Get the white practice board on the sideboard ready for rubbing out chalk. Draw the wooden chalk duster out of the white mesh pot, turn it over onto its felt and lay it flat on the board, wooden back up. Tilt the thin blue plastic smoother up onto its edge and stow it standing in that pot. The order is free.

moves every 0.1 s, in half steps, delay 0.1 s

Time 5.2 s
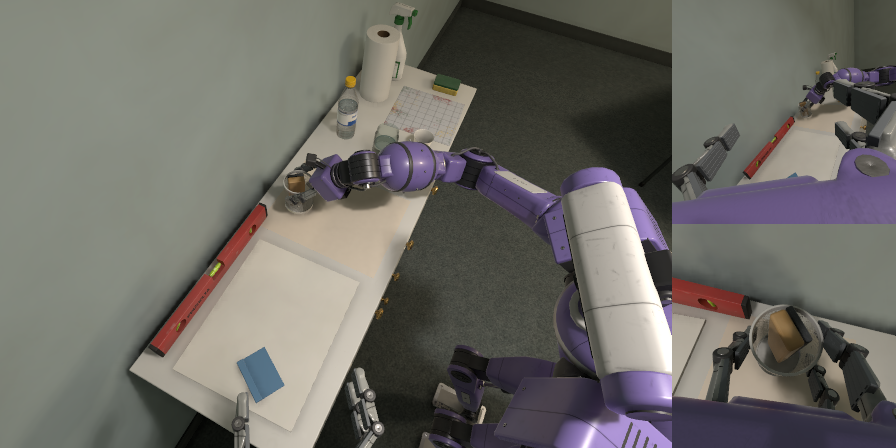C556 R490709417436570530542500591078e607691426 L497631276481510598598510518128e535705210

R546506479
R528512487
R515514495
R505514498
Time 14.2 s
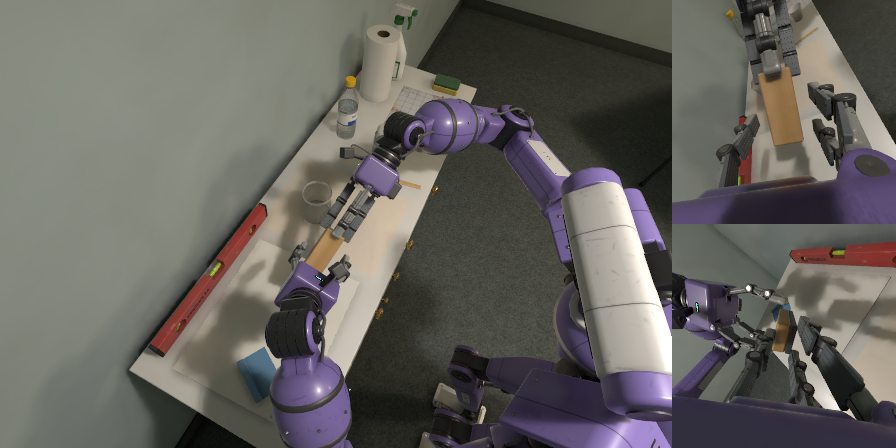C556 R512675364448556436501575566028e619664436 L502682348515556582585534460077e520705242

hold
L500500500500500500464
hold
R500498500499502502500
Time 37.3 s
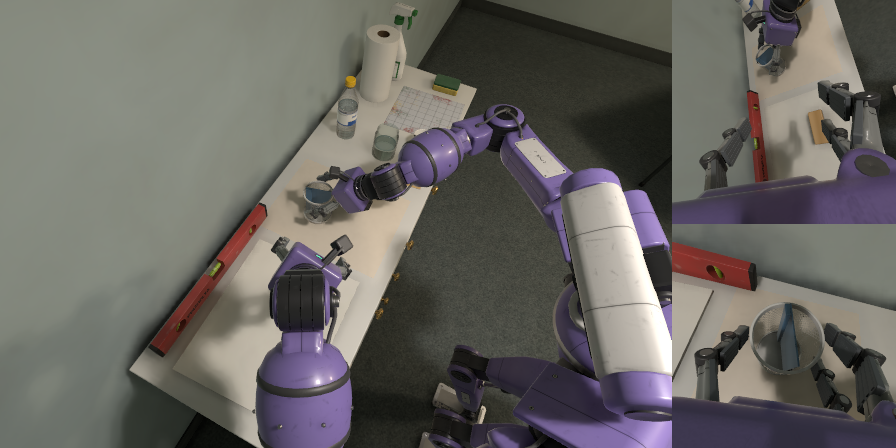C556 R501713412436571530542500591081e614663435 L497664339500575566585534460100e509667231

hold
hold
hold
R497494501
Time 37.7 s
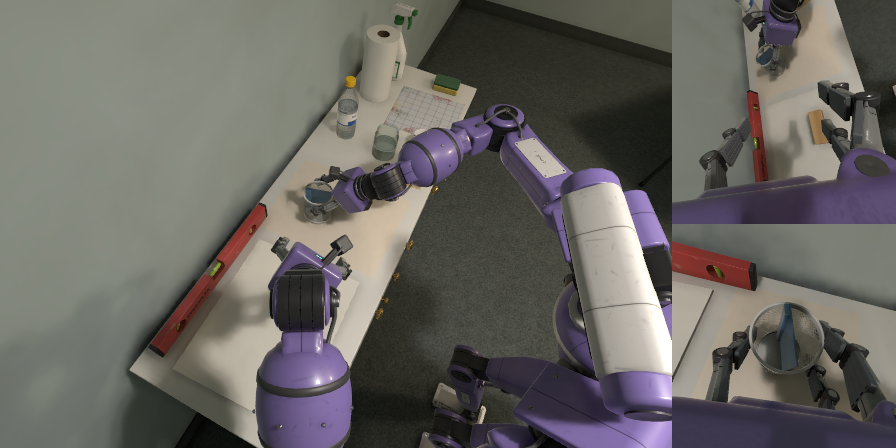C556 R501713413436571530542500591078e614663435 L497664339500575566585534460100e509667231

R494488504
R482482508
R467484514e479492494
R450490520
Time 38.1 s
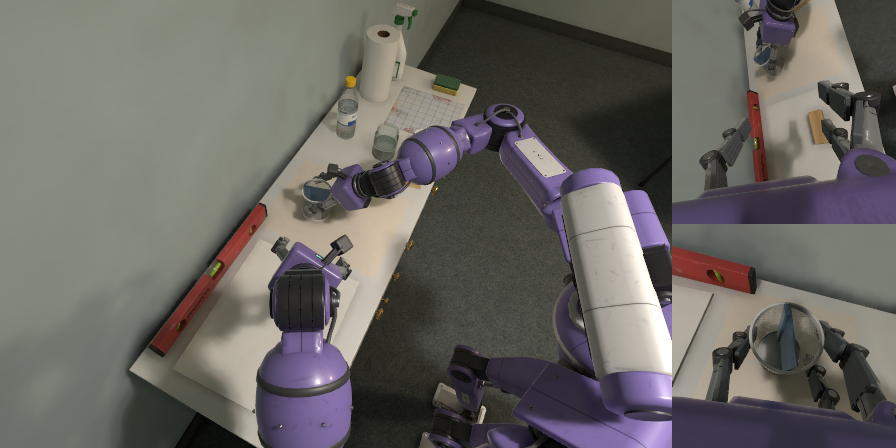C556 R498711414436571530542500591078e611662435 L497664339500575566585534460100e509667231

R435494525
R429498531
R429498531
R439502527
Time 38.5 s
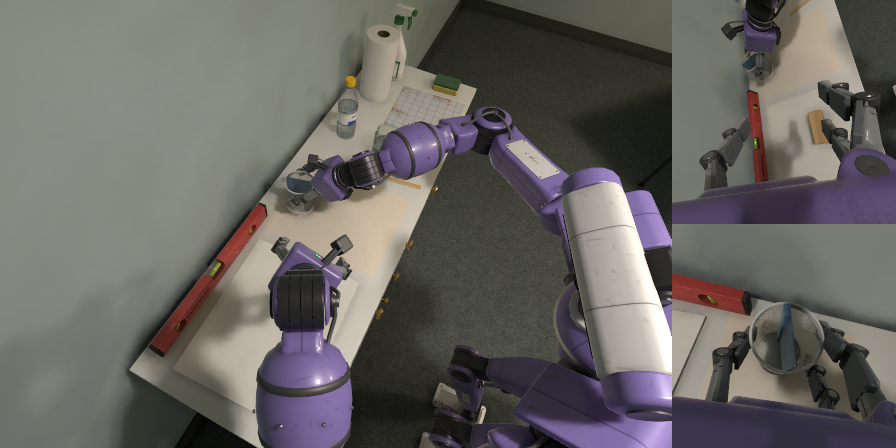C556 R482710421436571530542500591078e601664431 L497664339500575566585534460100e509667231

R452504521e466506483
R472510513e478502490
R485514505
R495514502
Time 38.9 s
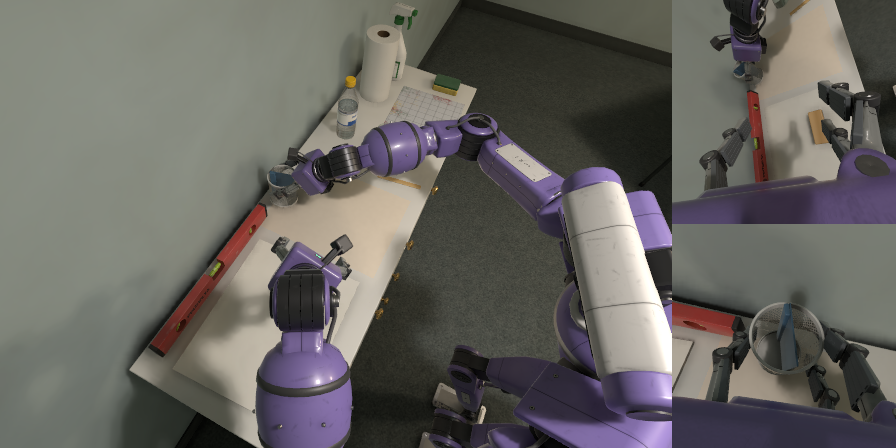C556 R475712424436571530542500591078e595666428 L497664339500575566585534460100e509667231

R499510502
hold
hold
hold
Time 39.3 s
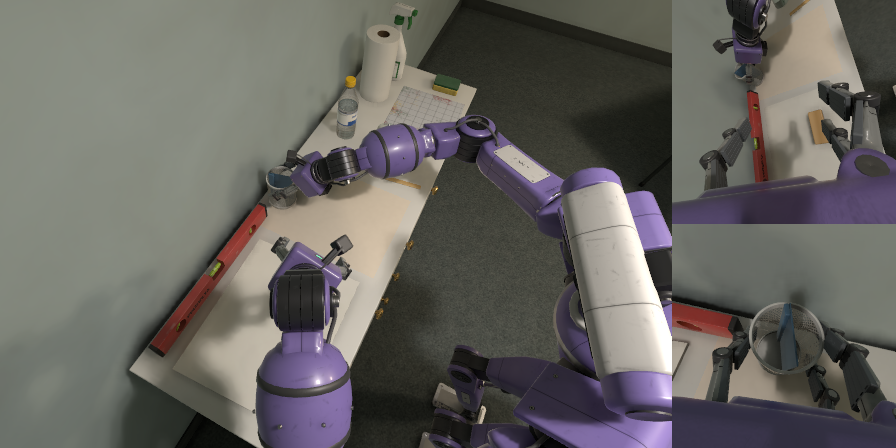C556 R474713424436570530542500591078e595666428 L497664339500575566585534460100e509667231

R498502499500500500524
hold
hold
hold
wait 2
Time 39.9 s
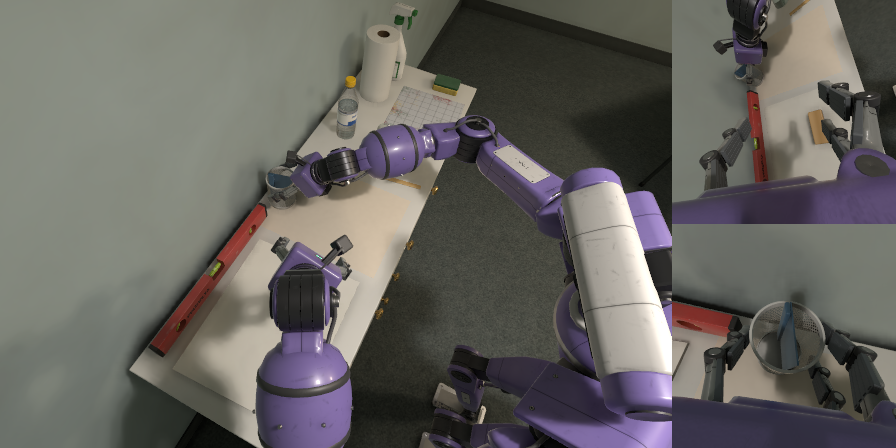C556 R474714424436571530542500591102e595666428 L497664339500575566585534460100e509667231

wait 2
R502498501
R510490497
R521478490
R533466485
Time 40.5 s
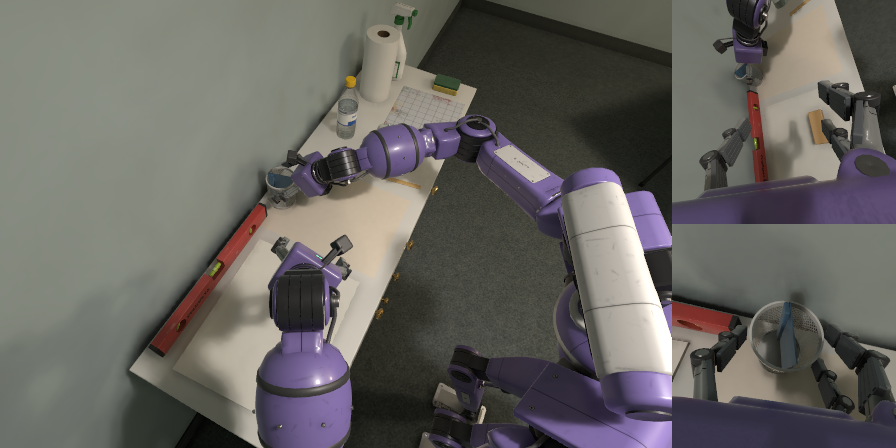C556 R476712424436570530542500591102e597665429 L497664339501575566585534460100e509667231

R544456480500500500526
R554452475
R562450471
R566452471
